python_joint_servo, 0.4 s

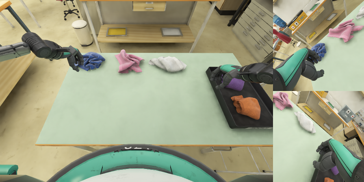R joints 55 93 -76 116 58 -35 36, 429 -389 925, 0 1 -100, 100 6 0, 33, tips 15 23 124, 21 72 126, 4 70 125, -13 71 121, -28 72 109. L joints 81 70 -95 104 58 -45 41, 525 300 943, 0 0 -100, -99 12 0, 32, tips 15 -23 124, 21 -70 125, 4 -70 125, -12 -71 122, -27 -72 109. Torso joints 328. Base. Head 0 54. Camera 93 0 1371, 54 0 -84, 0 -100 0
right.servo_j([0.960, 1.620, -1.329, 2.024, 1.016, -0.605, 0.635])
right.gripper.move(0.033)
right.move_thumb(0.015, 0.023, 0.124)
right.move_index(0.021, 0.072, 0.126)
right.move_middle(0.004, 0.070, 0.125)
right.move_ring(-0.013, 0.071, 0.121)
right.move_little(-0.028, 0.072, 0.109)
left.servo_j([1.421, 1.228, -1.661, 1.821, 1.020, -0.777, 0.711])
left.gripper.move(0.032)
left.move_thumb(0.015, -0.023, 0.124)
left.move_index(0.021, -0.070, 0.125)
left.move_middle(0.004, -0.070, 0.125)
left.move_ring(-0.012, -0.071, 0.122)
left.move_little(-0.027, -0.072, 0.109)
torso.move(0.328)
base.move(0.000, 0.000, 0.000)
head.move(0.000, 0.949)

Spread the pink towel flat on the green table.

right.servo_j([0.985, 1.399, -1.277, 2.004, 0.937, -0.760, 0.663])
right.gripper.move(0.016)
right.move_thumb(0.015, 0.032, 0.122)
right.move_index(0.021, 0.065, 0.124)
right.move_middle(0.004, 0.067, 0.125)
right.move_ring(-0.013, 0.069, 0.121)
right.move_little(-0.028, 0.071, 0.109)
left.move_middle(0.004, -0.071, 0.125)
left.move_little(-0.028, -0.072, 0.109)
